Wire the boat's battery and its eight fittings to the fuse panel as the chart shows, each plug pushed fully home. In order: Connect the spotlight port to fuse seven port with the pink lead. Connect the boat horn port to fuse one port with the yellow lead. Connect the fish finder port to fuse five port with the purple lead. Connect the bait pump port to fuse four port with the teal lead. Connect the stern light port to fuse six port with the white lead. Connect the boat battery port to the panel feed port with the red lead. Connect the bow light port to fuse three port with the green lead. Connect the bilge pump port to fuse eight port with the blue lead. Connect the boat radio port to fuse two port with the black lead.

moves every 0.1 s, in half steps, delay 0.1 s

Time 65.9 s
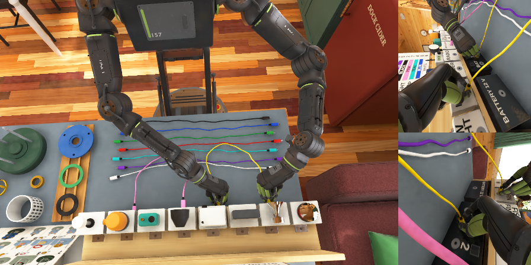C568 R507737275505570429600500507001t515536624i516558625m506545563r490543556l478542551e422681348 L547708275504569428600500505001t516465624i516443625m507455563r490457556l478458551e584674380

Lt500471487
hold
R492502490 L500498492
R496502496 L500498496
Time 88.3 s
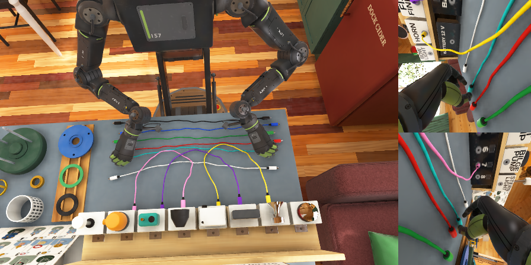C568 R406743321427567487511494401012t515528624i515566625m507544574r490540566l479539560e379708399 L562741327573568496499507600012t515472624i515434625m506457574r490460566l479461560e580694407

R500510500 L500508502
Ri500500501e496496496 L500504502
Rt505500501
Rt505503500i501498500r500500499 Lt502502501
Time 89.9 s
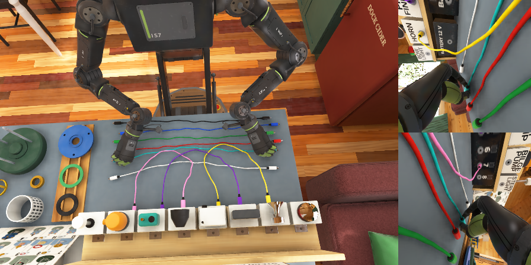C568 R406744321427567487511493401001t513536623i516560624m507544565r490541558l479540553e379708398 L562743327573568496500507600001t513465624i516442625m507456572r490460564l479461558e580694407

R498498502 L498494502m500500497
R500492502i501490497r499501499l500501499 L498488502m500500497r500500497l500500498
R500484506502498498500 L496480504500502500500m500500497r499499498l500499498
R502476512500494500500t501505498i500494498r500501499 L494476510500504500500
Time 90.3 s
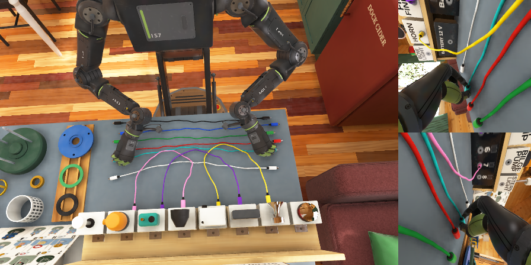C568 R406744321427567487511494401002t514536623i516560624m507545563r490542557l478541552e379708398 L562742327573568496500507600002t514466625i516441626m507456569r491460561l479460555e580694407

R501474526500486500500t501502499i501497499r500501500 L493474524500506500500
R503474538500480500500m499499502r500500501l501499501 L491474536500510500500
R502478550502474502500r500500502 L488476548500514500500
R502482558502468502500t500504499m500499502l501499502 L486482554500518500500
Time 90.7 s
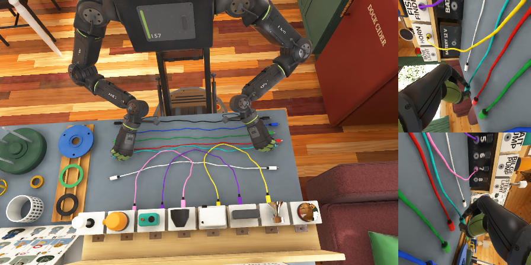C568 R407739326429568480521494402003t514535623i516560624m507545563r490543556l478542551e373705402 L561737331573568492505507600002t514466625i516441626m507456567r490459559l479459553e583691410

R502484558502464500500 L482484553500520500500
R502482552502464500500 L480482549502520498500e527466521
R505478534502464502500m500500501 L473480531502520498500e520474509
R506474512502464502500 L466476511502522498500
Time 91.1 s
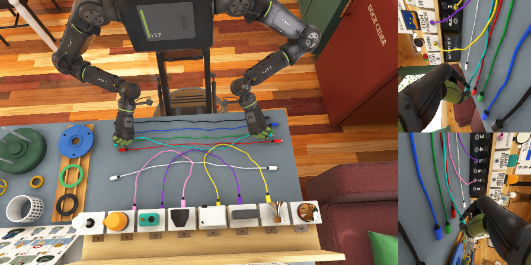C568 R408735337436568464546496411002t514535623i516560624m507544565r490542558l479541553e360696410 L557733342571568481519506598002t514466625i516441626m507456567r490459559l479459553e590683416

R508468490502464500500 L454472489502524498500t500494498i501506498r500499499
R511464472502464500500 L447468470502524498500
R513460462502464500500 L441466460500524500500
R513458458502464500500t500505499i500495499m500501500 L441464458500526500500
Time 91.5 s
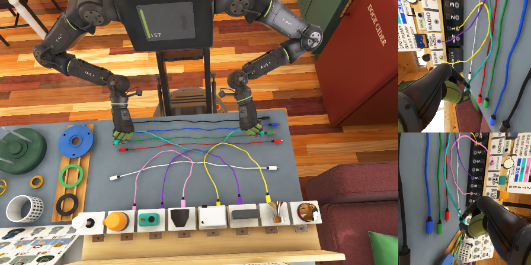C568 R410728336447567448568497427002t514535623i516560624m507544566r490542558l479541553e350684408 L547727340568567470536505593002t514466625i516441626m507456567r490459559l479459553e590683414

R511458458502464500500t500506498i500493498m500501499r500500499l500501499 L441464456502526498500
R511458458502462500500t501508498i501492498m500501498 L443466456502526500500
R509458460502462502500t501509497i501491497r500501498l500501498 L443466456502526500500
R509458460502462500500t502510497i502490497m500500498 L445466458500526500500t502493498i501507498m500499499
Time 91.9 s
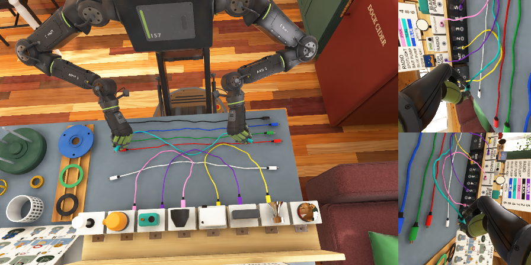C568 R414720326463568437586499449002t513536623i516560625m507545565r490542557l478541552e344673401 L534720330561567458554504584002t513466624i516441625m507456567r490458559l479459553e585687406

R511456460502464500500 L443466458500526500500t502491497i501508497m500499498r500499499l500500499e484500449
R511456460502464500500 L443468458502526500500t502490497i501509497m500499498r500499498
R513460462502468500500i501490497 L437472460502528500500t502492497i501508497m500500498l500499499
R515466466500472500500 L431478464502530500500t501490497i501509497m500500498l500499499
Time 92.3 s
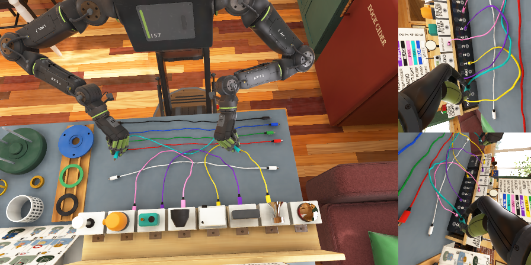C568 R417711317481569430597501474001t513536623i516559625m507545563r490543556l478542551e341662396 L521713320552567448569502572002t514466624i516442625m507455565r490458558l479459552e581688395

R521470473500476500500 L423486467502530500500t501489497i501510497r500499499
R523474479500482500500 L415494471502532500500t502487496i502511496l500500499
R525480483500486500500t501507498i501493498 L407498473500534500500i502512496
R526484487502488500500t501503499i501497499m500500501 L405502475500534500500
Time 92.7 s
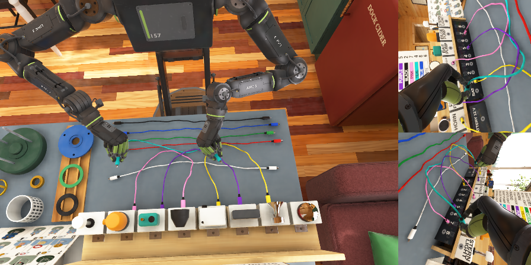C568 R421704310493569428600501492001t513536623i516559625m507545563r490543556l478542551e342658390 L504710311540568438584500554002t513465624i516442625m507455563r490457556l478458551e573690383

R526484487502490500500m500500502r500499501l501499501 L405504475502534500500
R526484487500490500500r500499502l501499502 L407504475502534500500
R524486489500490500500t500504499i500496499m500500502 L417510471502530500500e460488453
R522488491500492500500 L431520466502528500500
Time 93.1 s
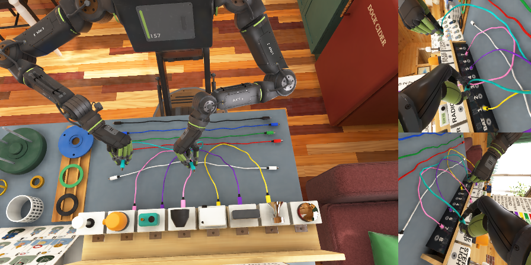C568 R427701306499570428600501500002t514535623i516560625m507545564r490542557l479541552e344659384 L482711305523568431595499531002t513465624i516442625m507455563r490457556l478458551e562691372

R514490494500496500500 L453534460502524500500
R510492498500498500500 L473546455500520502500
R506496500500498500500 L492554452500516502500
L502560448500514502500
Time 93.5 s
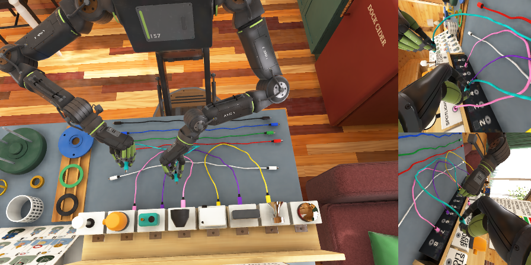C568 R430700304502570429600501504002t513535623i516560625m507545565r490542558l479541553e346660381 L469718295511569428599498513002t513465624i516442625m507455563r490457556l478458551e556688365

L508556446500510500500
L508546450500508500500
L507532460
L507520470
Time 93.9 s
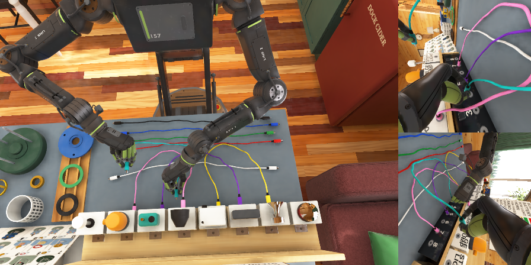C568 R430700304503570429600501505002t513535623i516560625m507545565r490542558l479541553e346660381 L469730284505569428600498505002t513465624i516442625m507455563r490457556l478458551e552685361

L503508482t502489497i501510496
L502502490t502494499i501506498
L502498498500502500500t502495499i501505498m500500501r500501501l501500501
Lm500500502
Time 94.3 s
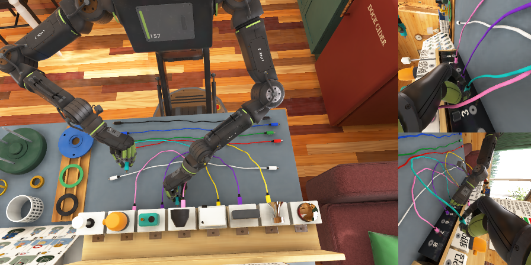C568 R430700304503570429600501505002t513535623i516560625m507545565r490542558l479541553e346660381 L469733278504569428600498504002t513466624i516442625m507455563r490457556l478458551e550684359

Lr500501502l501501502
L502500502
hold
L502498502
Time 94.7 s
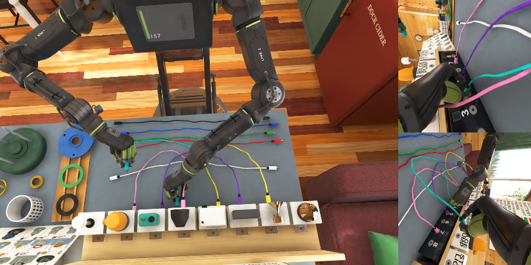C568 R430700304503570429600501505002t513535623i516560625m507545565r490542558l479541553e346660381 L469733278504569428600498503003t514466625i516442625m507455565r490458558l479459553e550683358

hold
R504496502
L504498504
R504496504
hold
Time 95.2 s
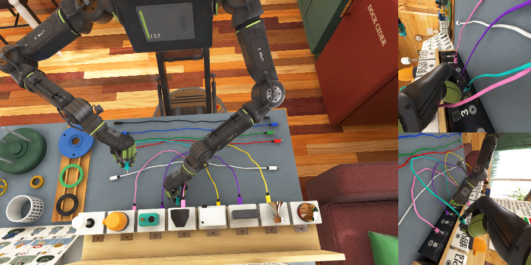C568 R431700304503570429600501505002t513535623i516560625m507545565r490542558l479541553e346660381 L470734279504569428600498503003t514466625i516442625m507455565r490458558l479459553e550683358

R502498502
hold
L500500498500498502500t501490497i501508498m500501501
L494502492500494502500t501487496i501511496m499500500r500500499l500499499
L492504490500492500500t502487496i502512496m500500499r500499498
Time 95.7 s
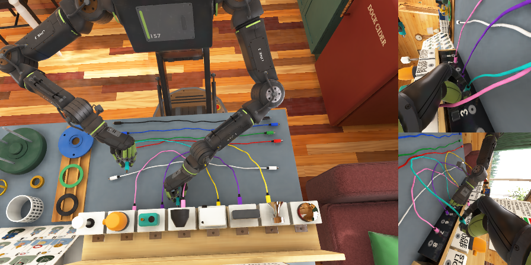C568 R431700304503570429600501505002t513535623i516560625m507545565r490542558l479541553e346660381 L470734278504569428600499505002t514466624i516442625m507456565r490458558l479459553e550683358

L494502490t502487496m500499498
L496500490l500500499
L496498490
L500498494
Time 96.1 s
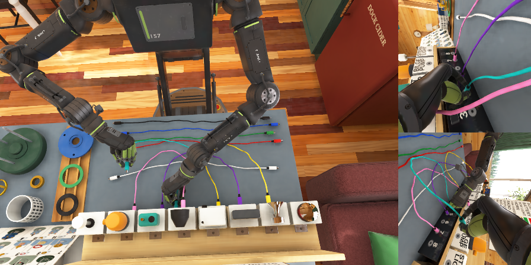C568 R431700304503570429600501505002t513535623i516560625m507545565r490542558l479541553e346660381 L468735275507569428600498508002t513465624i517442625m507455564r490457557l478459552e546684358

L504498496
L504496496t502484495i501514495m500500499r499500499
Lt502481493i502517493
Lt503478492i503520492
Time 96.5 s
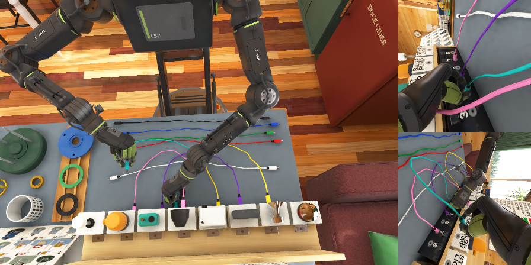C568 R431700304503570429600501505002t513535623i516560625m507545565r490542558l479541553e346660381 L468735274506570428600498507002t514465624i516442625m507455563r490457556l478459551e545684357

Lt503476490i504522490
Lt504474489i505525488
Lt504470487i505527486
L502498496i504528486
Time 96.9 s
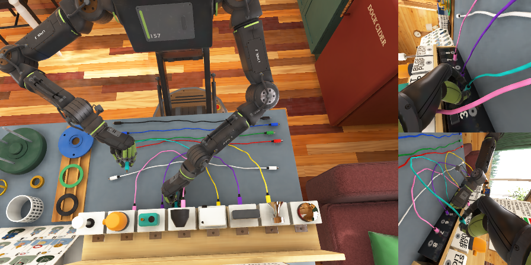C568 R431700304503570429600501505002t513535623i516560625m507545565r490542558l479541553e346660380 L468735274506570428600498507001t514464624i517443625m507455563r490457556l478459551e545684357

L504498494
L506496492t504470486l500499500
L506496490
L506498486
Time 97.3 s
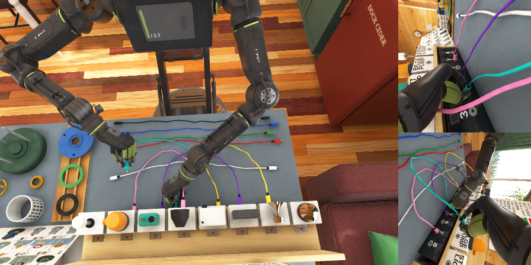C568 R431700304503570429600501505002t513535623i516560625m507545565r490542558l479541553e346660380 L468735274506570429600499507000t514464624i517443625m507455563r490457556l478458551e545683357

L506498486
L509496484
L509496482
L509496482
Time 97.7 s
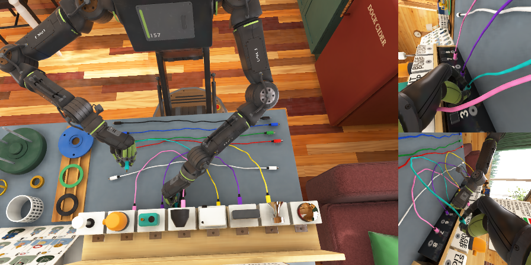C568 R431699304503570429600501505002t513535623i516560625m507545565r490542558l479541553e346660380 L468735273506570429600499507000t514464624i517443625m507455563r489457556l478458551e545682356

L509498484
hold
hold
L506496492t503476490i503524489
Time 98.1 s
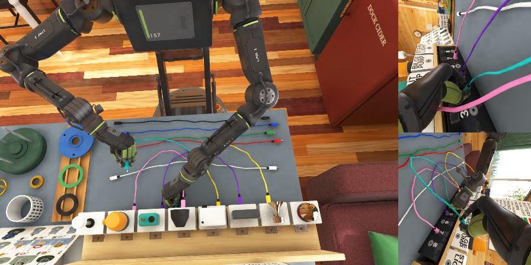C568 R431700304503570429600501505002t513535623i516560625m507545565r490542558l479541553e346660380 L468735272506570429600499507000t514464624i517442625m507455563r489457556l478458551e544682355

L504496498t502480492i502521491
L502496500t502482493i502518492
L500498504t501487496i498515494
Lt501496499i493505498
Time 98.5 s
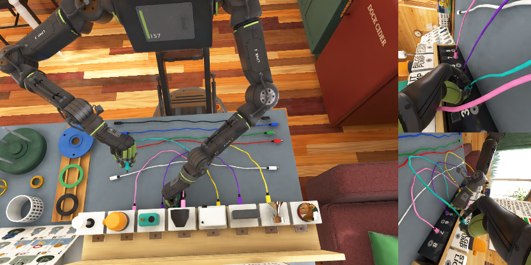C568 R431700304503570429600501505002t513535623i516560625m507545565r490542558l479541553e346660380 L469735272507570428600498508000t513463623i523443625m507455563r489457556l478458551e545682355

Lt503502500i499499500
Lt503503500i499496500
Lt502504500i499495500
Lt502507500i498492500m500501505r500502504l501502503
